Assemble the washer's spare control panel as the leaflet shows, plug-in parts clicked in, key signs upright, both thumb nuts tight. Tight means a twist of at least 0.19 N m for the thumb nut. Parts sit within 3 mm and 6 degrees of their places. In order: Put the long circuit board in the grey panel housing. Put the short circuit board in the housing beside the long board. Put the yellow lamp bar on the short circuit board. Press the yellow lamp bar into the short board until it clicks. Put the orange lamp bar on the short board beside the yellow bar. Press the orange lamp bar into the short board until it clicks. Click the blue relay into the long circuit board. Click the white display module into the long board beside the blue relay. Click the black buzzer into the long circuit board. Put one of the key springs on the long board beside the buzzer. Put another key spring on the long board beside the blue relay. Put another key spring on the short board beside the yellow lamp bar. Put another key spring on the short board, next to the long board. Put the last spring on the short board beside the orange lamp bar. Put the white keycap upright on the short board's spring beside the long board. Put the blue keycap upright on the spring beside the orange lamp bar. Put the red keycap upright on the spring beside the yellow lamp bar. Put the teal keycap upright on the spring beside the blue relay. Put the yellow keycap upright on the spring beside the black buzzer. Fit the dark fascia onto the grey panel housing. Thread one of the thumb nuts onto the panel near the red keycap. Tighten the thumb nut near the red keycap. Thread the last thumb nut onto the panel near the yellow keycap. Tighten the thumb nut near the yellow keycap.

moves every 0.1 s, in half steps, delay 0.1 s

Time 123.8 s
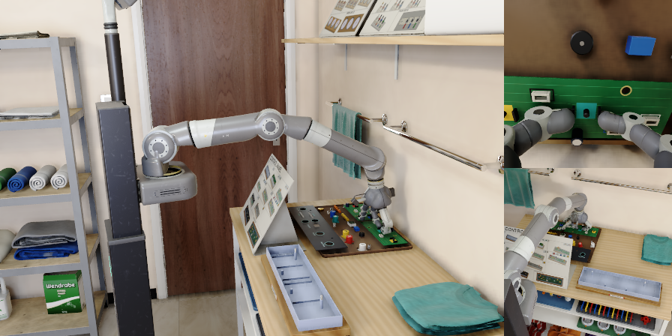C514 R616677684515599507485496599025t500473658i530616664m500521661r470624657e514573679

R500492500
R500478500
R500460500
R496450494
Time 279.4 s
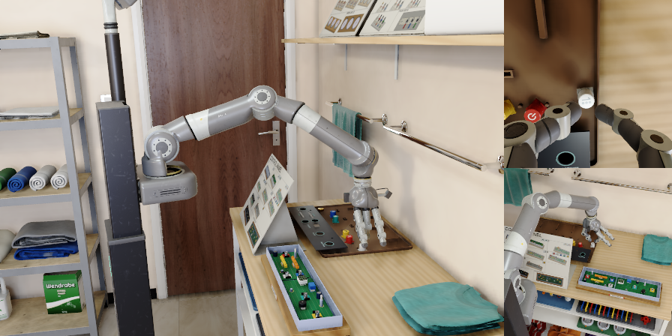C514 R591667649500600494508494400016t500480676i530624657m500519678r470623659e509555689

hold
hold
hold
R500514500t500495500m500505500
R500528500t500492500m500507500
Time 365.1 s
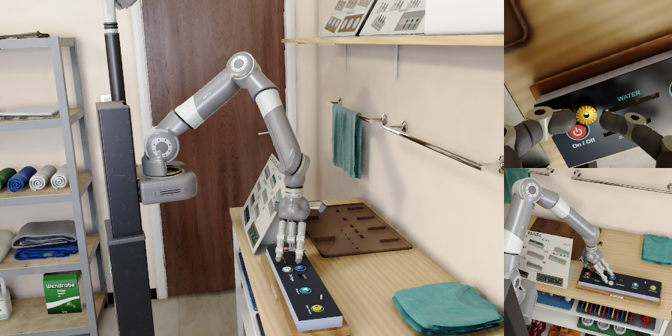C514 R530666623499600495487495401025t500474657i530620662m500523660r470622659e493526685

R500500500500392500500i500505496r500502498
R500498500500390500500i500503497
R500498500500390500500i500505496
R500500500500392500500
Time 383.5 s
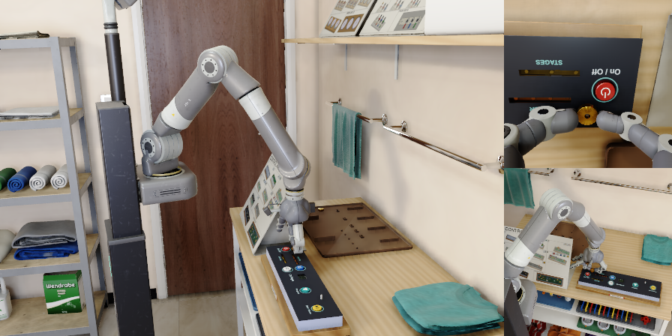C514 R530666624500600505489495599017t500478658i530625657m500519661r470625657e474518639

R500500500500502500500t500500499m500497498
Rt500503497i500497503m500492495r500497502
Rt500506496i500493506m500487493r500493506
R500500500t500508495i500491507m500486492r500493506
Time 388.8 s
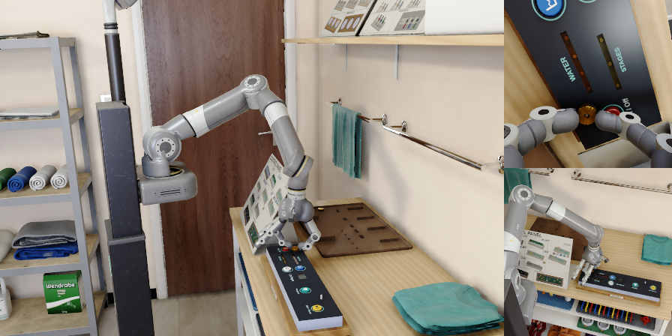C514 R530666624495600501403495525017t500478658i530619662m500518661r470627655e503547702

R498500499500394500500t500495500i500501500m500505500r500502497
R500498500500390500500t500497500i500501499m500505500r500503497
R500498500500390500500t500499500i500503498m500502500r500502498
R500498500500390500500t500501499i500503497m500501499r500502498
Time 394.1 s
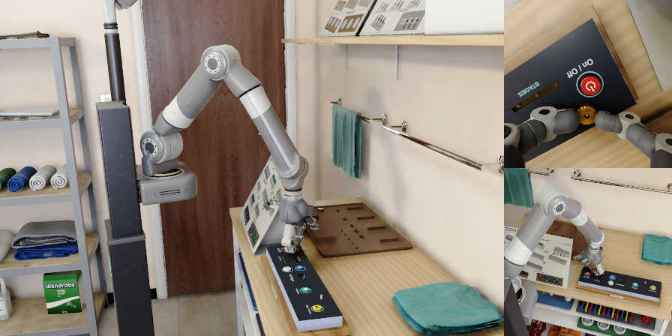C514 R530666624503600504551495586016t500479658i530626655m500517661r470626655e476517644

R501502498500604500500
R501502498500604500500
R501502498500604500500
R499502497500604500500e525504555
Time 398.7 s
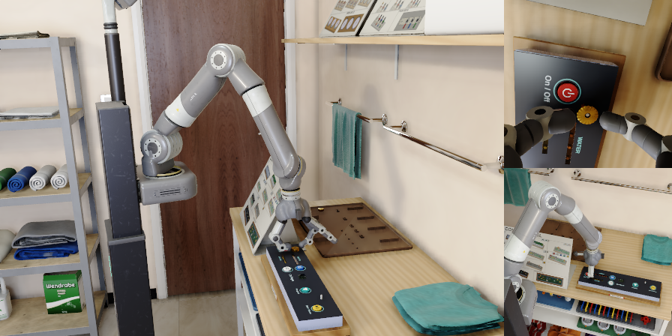C514 R530666624506600501596494526026t500474658i530625656m500523661r470625656e480516654

R500500500t500504500m500495500
Rt500505500m500494500
R500500500500502500500m500494500
R500500500t500504499m500494499
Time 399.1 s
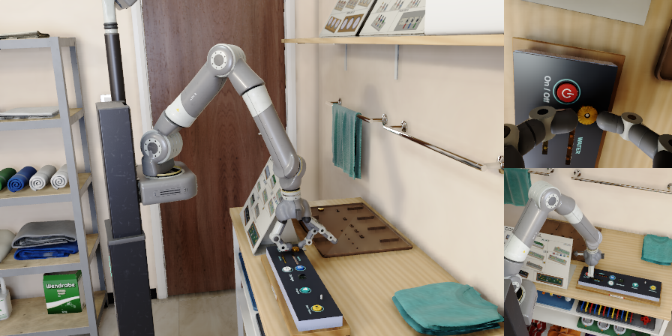C514 R530666624506600501597494525018t500478658i530625656m500519661r470625656e480516654

R500500500500502500500t500499499m500499499
Rt500504497i500497503m500489494r500496503
Rt500510494i500494505m500480488r500493506
Rt500515491i500493506m500474483r500493506
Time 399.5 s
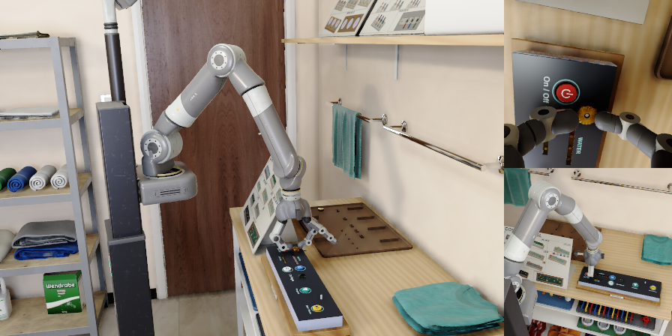C514 R531667624505600501597494524017t500478658i530624658m500518661r470623659e480516654

Ri500492506r500492506
Rt500517491i500492506m500473483r500492506
Ri500507494r500508493
Rr500512491
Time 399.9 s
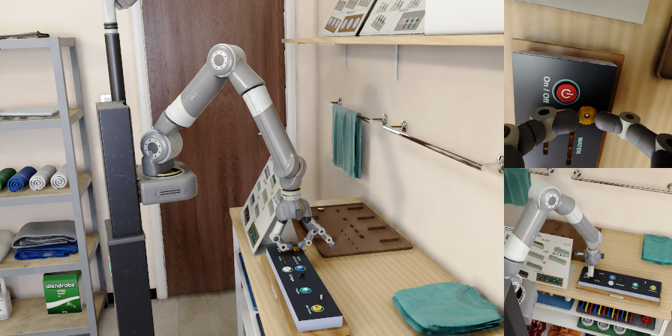C514 R530666624505600501597494524016t500478658i530615665m500518661r470614666e480516655

Rt500516491
Ri500505496m500472482
Rr500501499
Rr500502498
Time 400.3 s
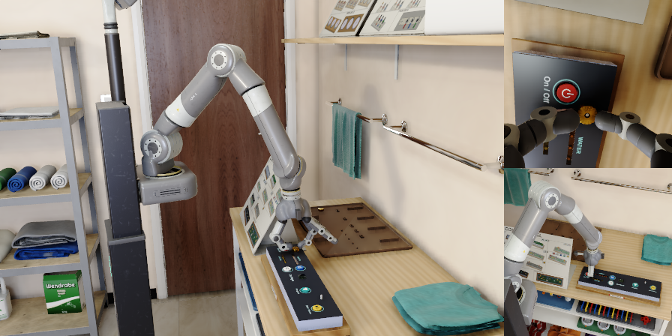C514 R530666624505600501597494524016t500479658i530626656m500518661r470625656e480516655

hold
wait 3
R500500500500532500500
R500500500500564500500
R500500500500572500500
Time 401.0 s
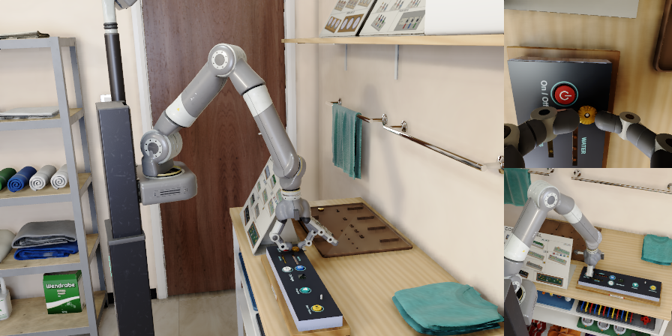C514 R530666624505600500600495507016t500478658i530626655m500518661r470626656e481516656

R500500500500574500500
R500500500500572500500e519508544
R500500500500570500500
R500500500500564500500
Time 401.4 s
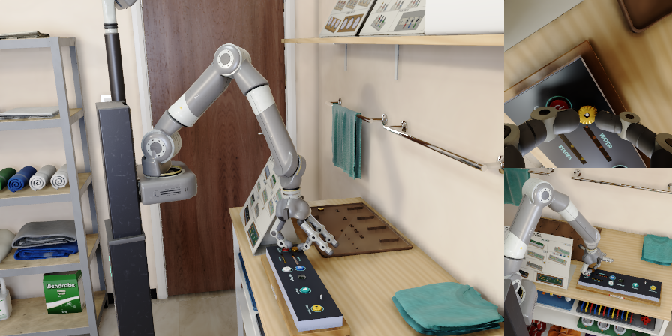C514 R530666624505600498588495452016t500478658i530626655m500518661r470626656e485517665

R500500500500554500500
R500500500500550500500
R500500500500550500500
R500500500498550499500
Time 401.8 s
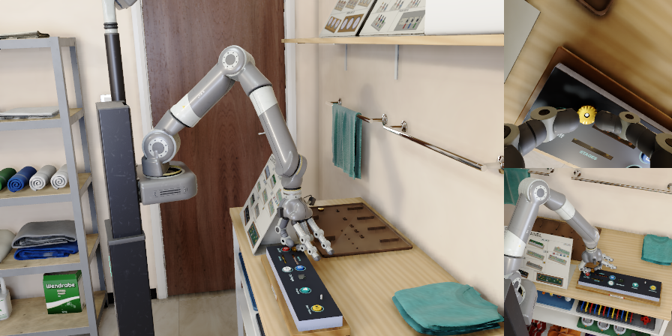C514 R530666624503600496563495422016t500478658i530626655m500517661r470626656e488519672

R500500500498550499500
R500500500500552500500
R500500500500552500500
R500500500500550500500
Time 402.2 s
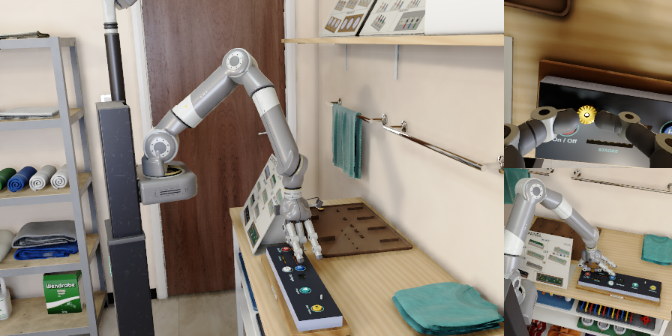C514 R530666623501600495522495403015t500478658i530626655m500517661r470626656e490522678

R498500499500550500500
R498500499500552500500
R500500500499552502500
R500500500499552502500
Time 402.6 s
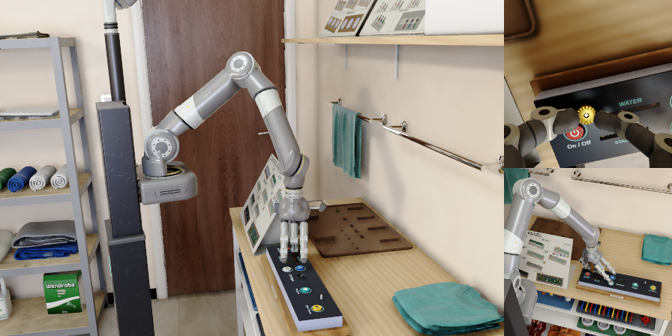C514 R530666623499600495483495402015t500478659i530626655m500516661r470626656e493526684

R500500500500552500500
R500500500498552499500
R500500500498552499500
R500500500500538500500
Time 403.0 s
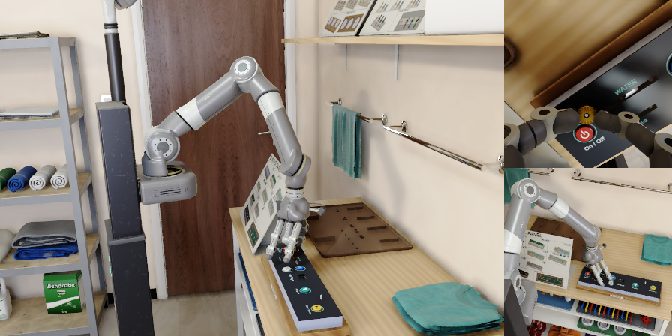C514 R530666623497600495447495416015t500478659i530626655m500517661r470626656e496530690

R498500499500526500500e508516517
R500500500500500500500e500500500
R500500500500490500500
hold
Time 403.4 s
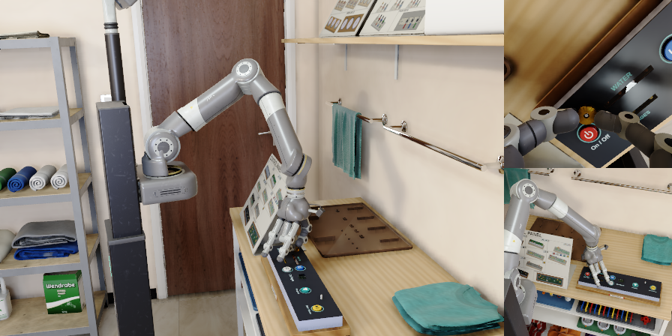C514 R530666623497600496438495421016t500478659i530626655m500517662r470626656e497532691

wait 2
Rt500515491m500475484
Rt500507497m500488494r500501499
Rt500499500m500500501r500501500
Rt500498500m500502500
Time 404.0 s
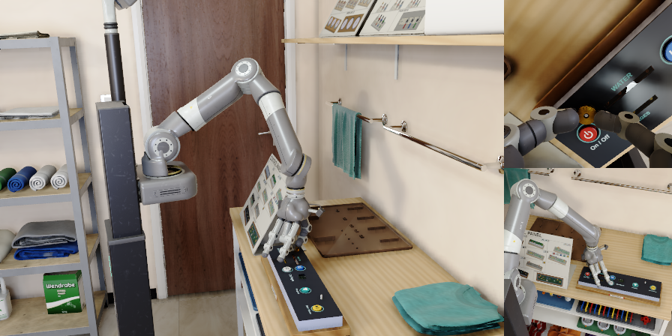C514 R530666623497600496438495421016t500478659i530626655m500517662r470626656e497531691

Rt500497500m500504500
Rt500495500m500507500r500500501
Rt500497499i500499501m500506499
Rt500499499m500503499
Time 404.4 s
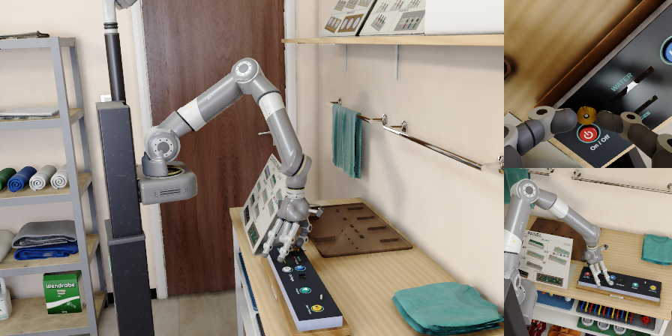C514 R530666623497600496439495421022t500475659i530626655m500520662r470625656e497532691

Rm500501499
Ri500499501m500500499
Rt500501500
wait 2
R500488500
R500472500
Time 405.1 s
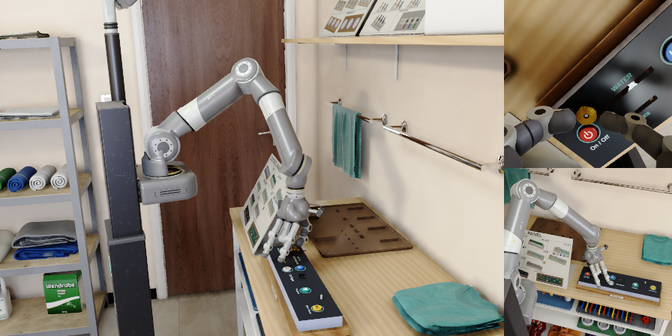C514 R530666623497600496439495421025t500475658i530625657m500523660r470625657e497532691

R514456508
R537446521
R568460535
R596484550
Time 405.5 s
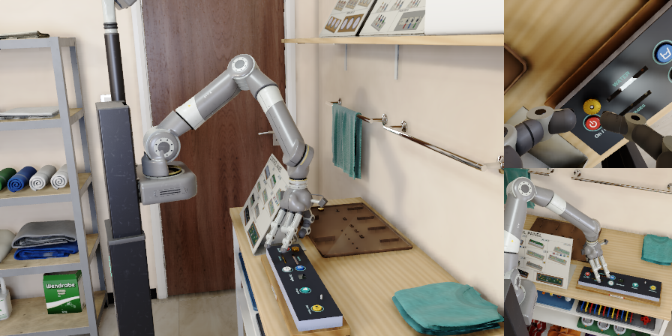C514 R534657625498600496439495421025t500475658i530625657m500523660r470625657e493528694

R602502571499492502500
R589506589500484500500
R566508605501474498500
R546510616501466498500
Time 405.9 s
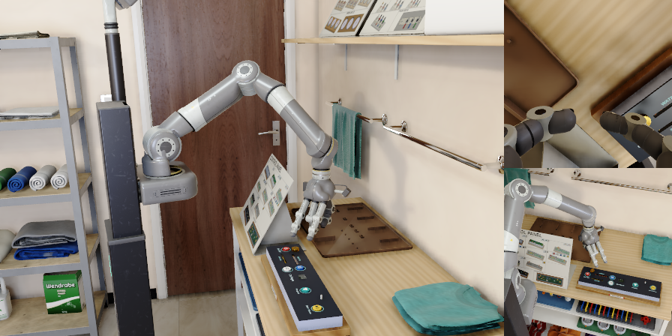C514 R554656641497600495443494418025t500475658i530625657m500523660r470625657e496535702

R535510621501462498500
R527510624503460499500
R518512625502458501500
R512512624500456500500
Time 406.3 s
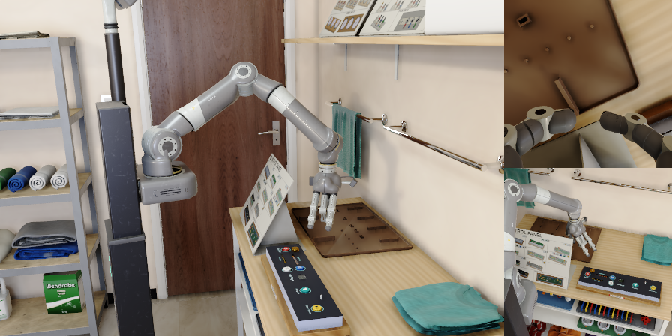C514 R562658664498600495465495406025t500475658i530625657m500523660r470625657e492535712

R508512627501456498500
R506512626503454499500
R505514625502454501500e480512544
R505514625500454500500
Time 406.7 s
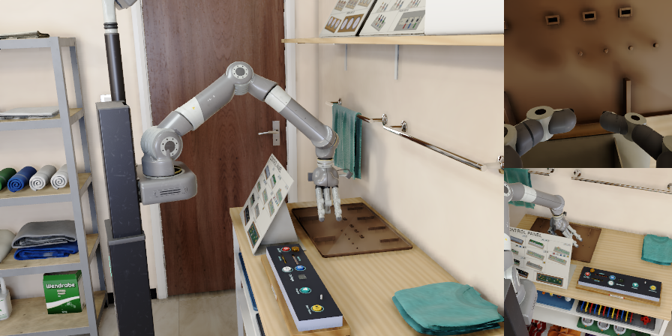C514 R565661696500600496504496400025t500475658i530625657m500523660r470625657e487536722

R504514627500454500500
R502512626502456501500
R503514620502458501500
R505514614503460499500
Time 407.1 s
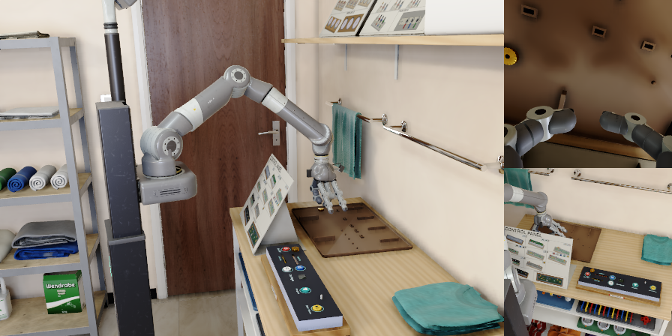C514 R566664724501600496539496408025t500475658i530625657m500523660r470625657e484540731

R505518599503468499500
R507520580502478501500
R507524556500488500500
R508522536
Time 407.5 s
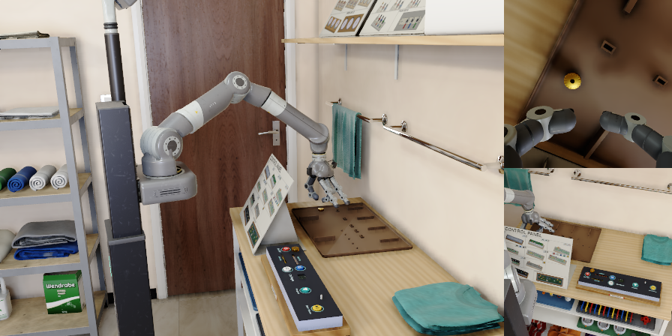C514 R567668746501600497560497420025t500475658i530625657m500523660r470625657e483547737

R506516520
R504510511503500499500
R502504505
R501502503
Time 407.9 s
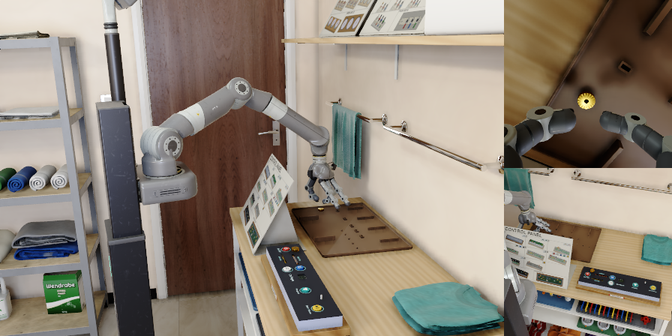C514 R569672752502600497562496422025t500475658i530625657m500523660r470625657e484551739

hold
hold
hold
R501514498
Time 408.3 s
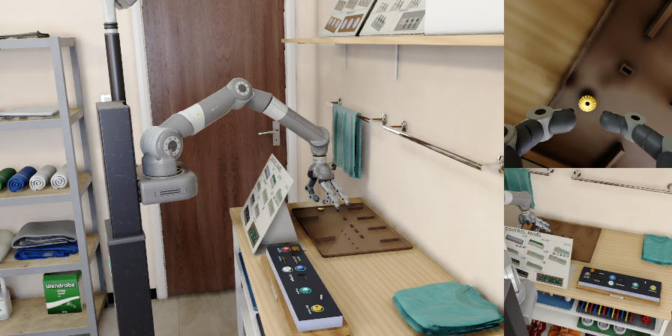C514 R569672753502600497562497422025t500475658i530625657m500523660r470625657e484552739

R503528499
R503532499
R502526501
R500520500
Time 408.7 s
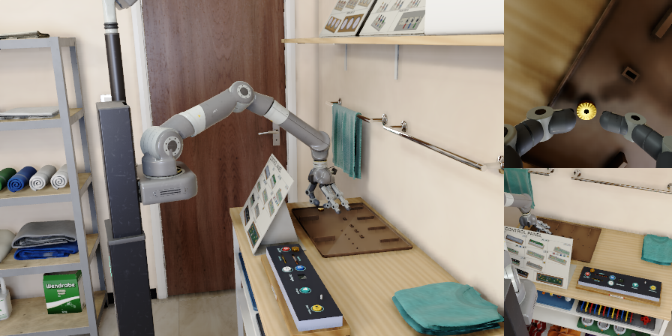C514 R569678752502600497562497422025t500475658i530625657m500523660r470625657e486555739

R500512500
hold
hold
hold
Rt500505500m500495500
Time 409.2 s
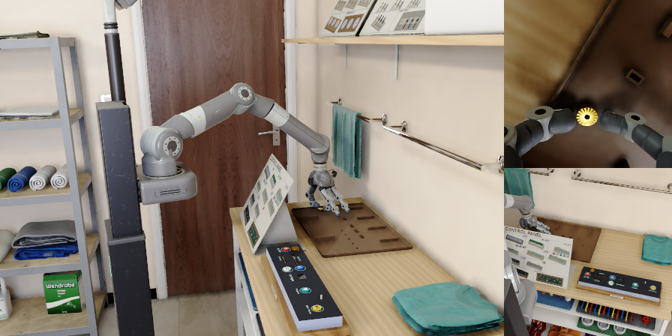C514 R569680752502600497562497421025t500475658i530625657m500523660r470625657e487557739

hold
Rm500495500
Rt500503500m500495500
Rt500499499m500499499
Rt500501498i500498502m500495497r500497503
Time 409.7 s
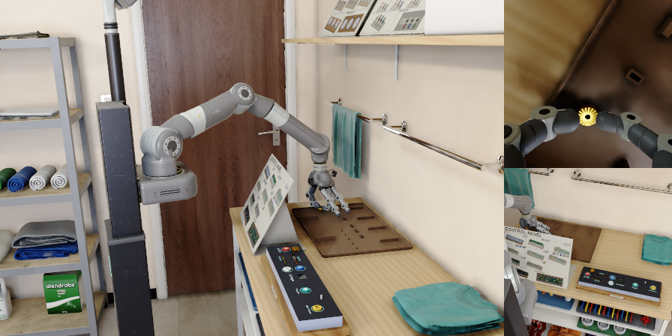C514 R569680753502600497562497422017t500479658i530625657m500519661r470625657e487557739

Ri500496504r500494505
Rt500503498i500495504m500495498r500493506
Rt500504499i500495504r500492506
Ri500494505m500494498r500492506
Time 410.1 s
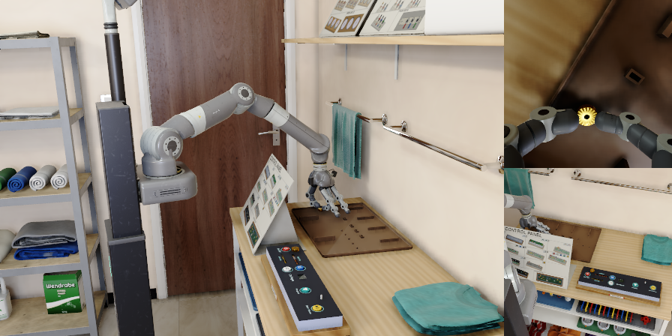C514 R569680752502600497562497422016t500478657i530621660m500518659r470620661e487557739

Rt500505498i500492506m500493497r500492506
R500492500m500492497r500492505
R500478500t500506497m500491496r500493504
R501454494i500495504m500490495r500494504
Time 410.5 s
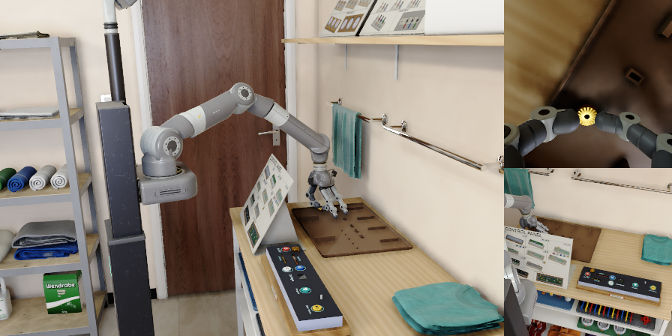C514 R569679753502600497562497421016t500478658i530613667m500518660r470610668e486556739

R499428482500494500500t500507497i500493504m500489495r500493504
R499428453500482500500t500508496i500495503m500488494r500493504
R503450411500468500500i500499500
R506474382499460502500r500495502
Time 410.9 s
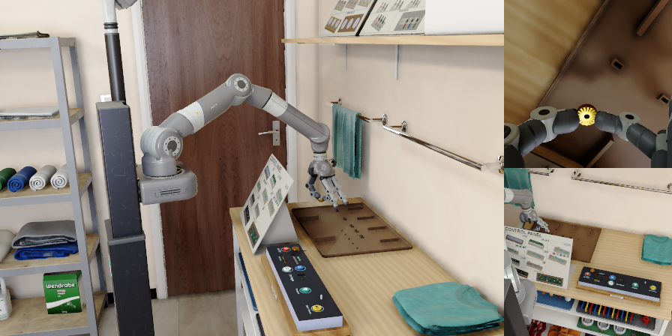C514 R569666747503600497567496426016t500478658i530604673m500517660r470601673e484546735

R507482374499456502500
R504484376499454502500i500506496r500496502e518460431
R504484376499454502500e517466429
R504484375499456502500e518470422
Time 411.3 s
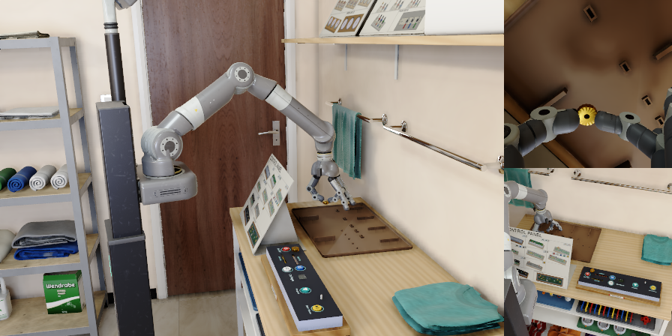C514 R570661721503600498588496452016t500478658i530602674m500517660r470596675e488535720

R505484373500456500500e517472420
R504484376500456500500
R502486376499456502500
R500486375499456502500
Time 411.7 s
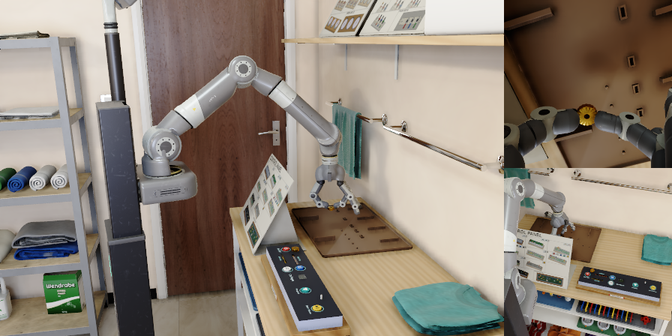C514 R571658693504600500599496485016t500478658i530603674m500517660r470595676e491528702

R497486376500454500500
R494488374500454500500
R491490375500456500500
R488490376500456500500
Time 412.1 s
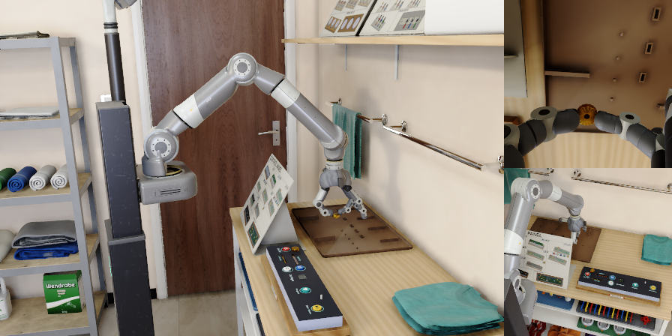C514 R571655665503600501598497521016t500478658i530603674m500517660r470595676e493525683

R484490376500454500500
R482490375500454500500
R479492376500454500500
R474494378500454500500
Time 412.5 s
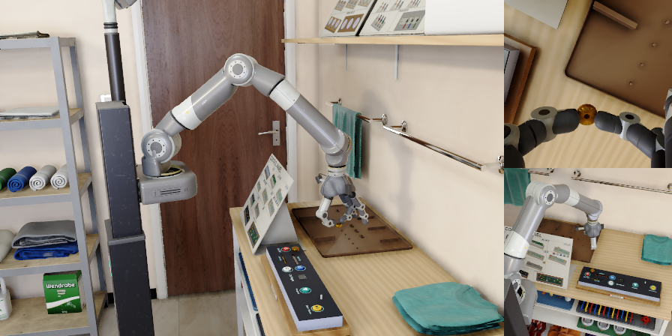C514 R567653637503600502584497554016t500478658i530603674m500517660r470595676e492525664

R471494379498454499500
R467496379498454499500
R464498380500456500500
R460500381500456500500
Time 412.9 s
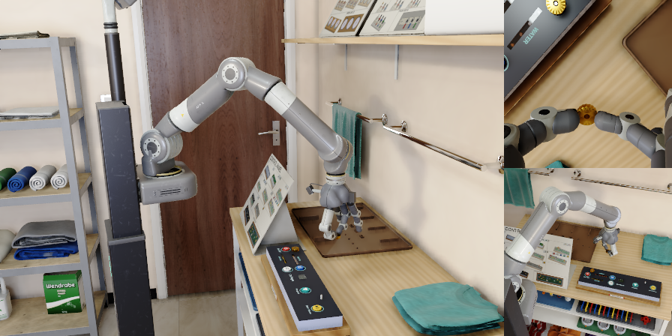C514 R561652610502600503559497581016t500478658i530603674m500517660r470595676e488527647

R457500382500454500500e479522435
R456500383500454500500
R456500383498456499500
R457500386498458499500
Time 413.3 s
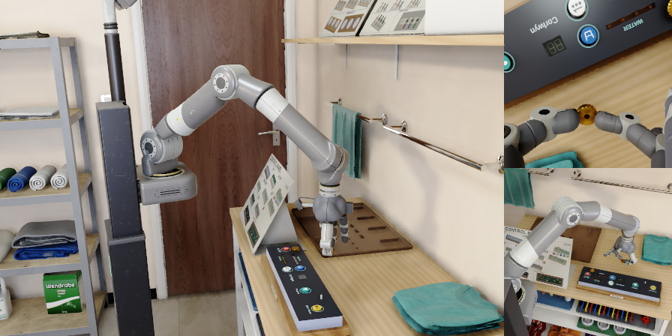C514 R552652583501600504527496596016t500478658i530603674m500517660r470595676e483532631

R461500392500460500500
R468504406500466500500
R477510421498476499500
R484514442498488499500
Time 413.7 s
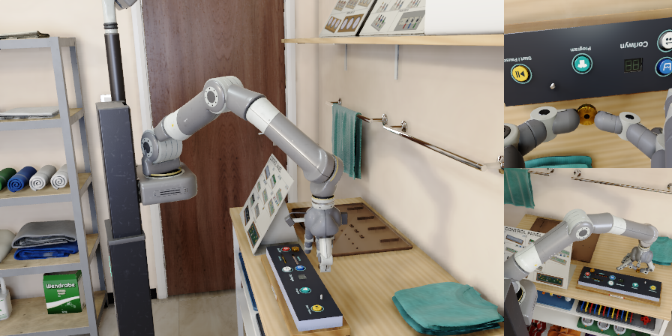C514 R543652559500600504497496600016t500478658i530603674m500517660r470595676e478540617

R491516461
R496514474
R500510487
R499504493498498499500
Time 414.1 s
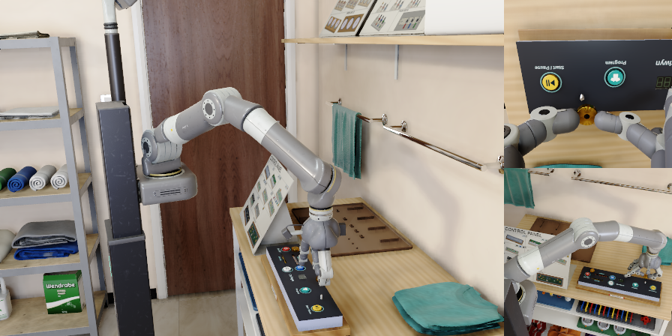C514 R541656549500600504492496600016t500478658i530603674m500517660r470595676e478547612

hold
R500500500500500500500
R500500500
hold
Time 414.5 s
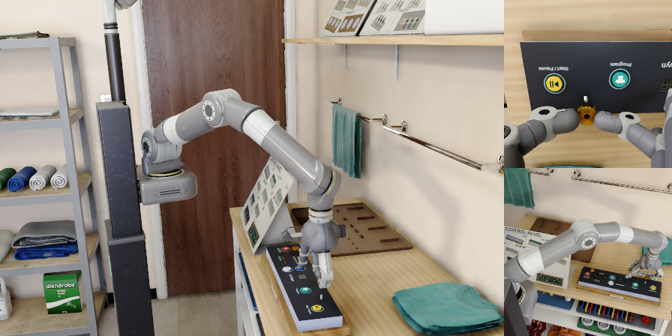C514 R541656548500600503491497600016t500478658i530603674m500517660r470595676e478548611

hold
hold
Ri500503498r500508496
hold
Rr500508496
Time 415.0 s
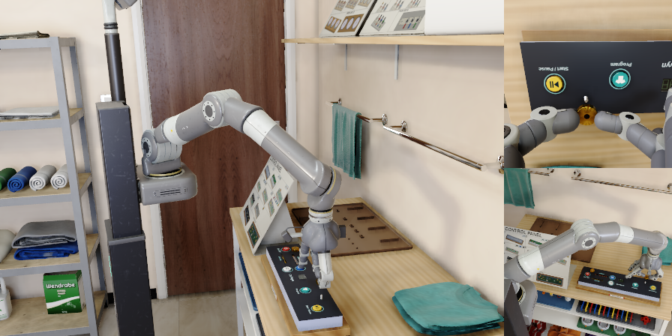C514 R541656548500600503491497600016t500478658i530602674m500517660r470599675e478548611

Ri500503498r500507496
Rr500507496
Ri500503498r500507495
Ri500503498r500507495
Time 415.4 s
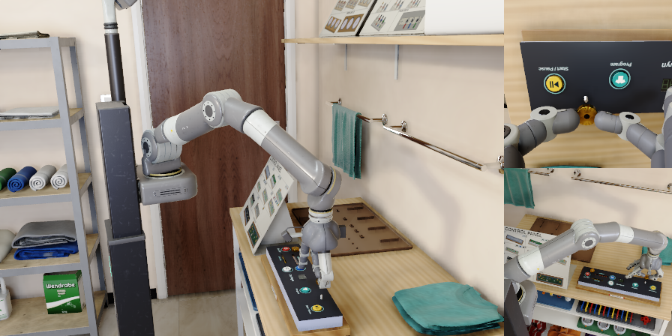C514 R541656548500600503491497600016t500478658i530601675m500517660r470608670e478548611

Rr500507495
hold
hold
R503512499
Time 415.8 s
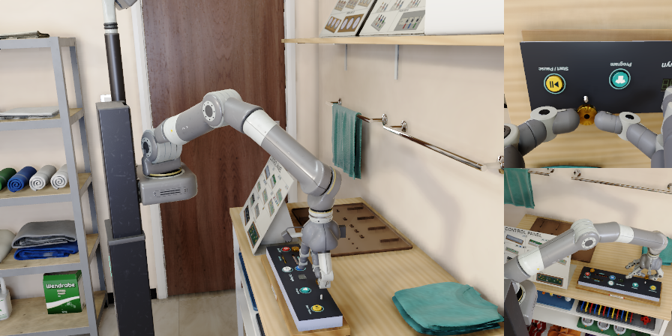C514 R541656548500600503491497600016t500478658i530600675m500517660r470615665e478548611

R503524499
R502530501
R500526500
R500524500
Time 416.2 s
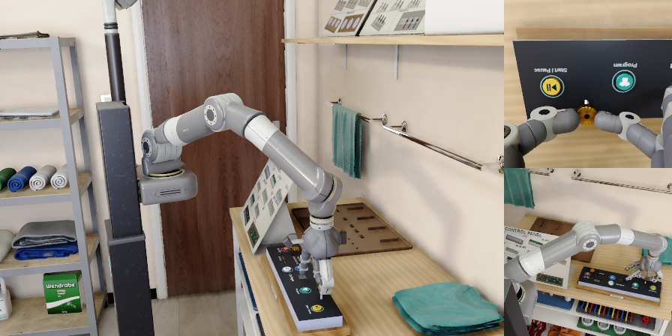C514 R541661548500600503491497600016t500478658i530600675m500517660r470615664e478551610

R500520500
R500514500
R500510500
hold
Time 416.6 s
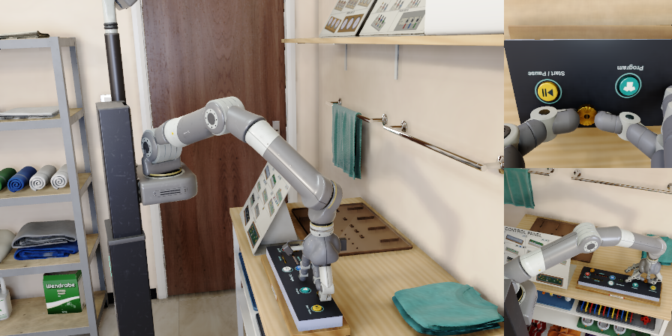C514 R541665548500600503491497600016t500479658i530600675m500517660r470615664e479553610

hold
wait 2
Ri500503498r500507495
hold
Ri500503498r500507494
